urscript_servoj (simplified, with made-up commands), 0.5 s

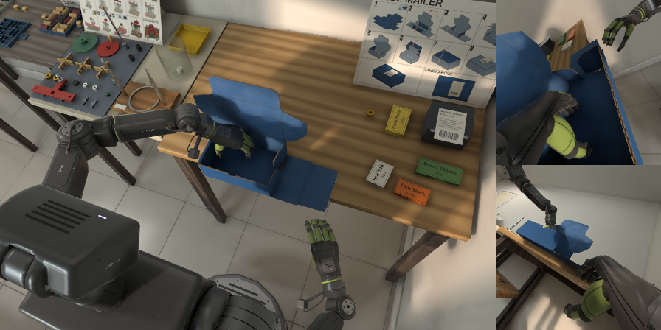R joints -21 10 20 87 130 -62 -118, 373 -248 823, 74 51 -44, 37 24 90, 58, tips 15 10 125, 21 84 125, 3 83 125, -13 84 122, -28 86 110. L joints 76 33 -89 89 -95 49 163, 513 51 916, 2 5 -100, -35 94 4, 70, tips 15 -5 124, 21 -89 125, 4 -90 125, -12 -90 122, -27 -92 108. Torso joints 467. Base. Camera 50 -325 1866, 40 29 -87, 37 -92 -14
right: servoj([-0.3633, 0.1734, 0.3508, 1.5268, 2.2774, -1.0870, -2.0515])
right: rq_move(101)
right: set_thumb([0.015, 0.010, 0.125])
right: set_index([0.021, 0.084, 0.125])
right: set_middle([0.003, 0.083, 0.125])
right: set_ring([-0.013, 0.084, 0.122])
right: set_little([-0.028, 0.086, 0.110])
left: servoj([1.3239, 0.5748, -1.5596, 1.5524, -1.6505, 0.8505, 2.8465])
left: rq_move(70)
left: set_thumb([0.015, -0.005, 0.124])
left: set_index([0.021, -0.089, 0.125])
left: set_middle([0.004, -0.090, 0.125])
left: set_ring([-0.012, -0.090, 0.122])
left: set_little([-0.027, -0.092, 0.108])
set_torso([0.467])
set_base([0.000, 0.000, 0.0000])

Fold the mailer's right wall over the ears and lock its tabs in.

right: servoj([-0.3605, 0.1763, 0.3486, 1.5223, 2.2744, -1.0811, -2.0447])
right: set_thumb([0.016, 0.010, 0.125])
right: set_middle([0.004, 0.083, 0.125])
right: set_ring([-0.013, 0.083, 0.122])
left: servoj([1.2881, 0.5579, -1.5964, 1.5110, -1.6631, 0.7884, 2.8193])
left: rq_move(69)
set_torso([0.468])
set_base([0.000, 0.000, 0.0001])
